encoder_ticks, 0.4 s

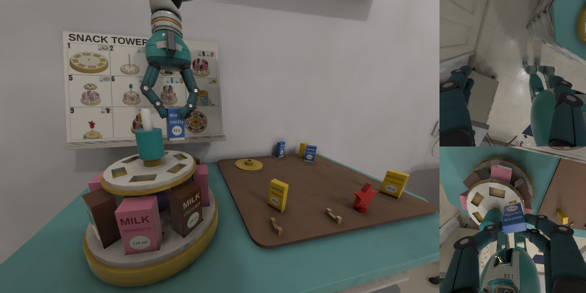R joints 125 51 -113 77 134 -81 138, 505 -157 240, -20 7 -98, -19 -98 -3, 24, tips 0 -21 145, 12 25 147, -12 15 145. L joints 93 102 -52 126 -60 101 -38, 312 325 322, 0 0 -100, 0 -100 0, 126, tips 0 75 145, 12 -74 147, -12 -74 147. Torso joints 470. Base. Head -35 18. Camera 184 -53 264, 78 -54 -31, -57 -82 0
3467,2634,763,2930,3577,1127,3622,24,0,-21,145,12,25,147,-12,15,145,3105,3214,1458,3484,1361,3200,1612,126,0,75,145,12,-74,147,-12,-74,147,470,0,0,2048,1652,2253

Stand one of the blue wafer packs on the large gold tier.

3427,2544,767,2778,3629,1095,3737,10,0,-13,142,12,11,143,-12,14,144,3106,3214,1459,3485,1361,3200,1613,126,0,75,145,12,-74,147,-12,-74,147,470,0,0,2048,1654,2253
